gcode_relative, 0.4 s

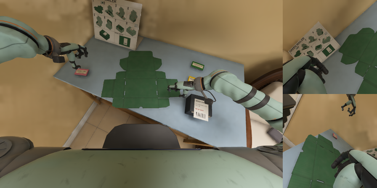R 346 -178 875, -6 21 -98, 41 90 17, 34, tips 13 7 95, 13 70 94, 5 36 62. L 445 268 1007, 1 -6 -100, -96 27 -2, 34, tips 13 -7 95, 13 -71 94, 5 -37 62. Base. Head 0 57. Camera 128 0 1338, 42 0 -91, 0 -100 0

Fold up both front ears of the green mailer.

T1 G91 G1 X0.9 Y0.9 Z-25.1 A0.0 B0.0 C0.0 S23.3
T1 M100 (thumb) 0.2 5.6 0.9
T1 M100 (index) 1.1 -5.9 -1.7
T1 M100 (middle) 1.0 0.0 -1.9
T2 G91 G1 X-29.6 Y-27.5 Z-55.6 A-3.0 B-2.0 C-15.3 S23.4
T2 M100 (thumb) 0.2 -5.6 -0.1
T2 M100 (index) 1.1 6.6 -1.9
T2 M100 (middle) 1.0 0.0 -1.9
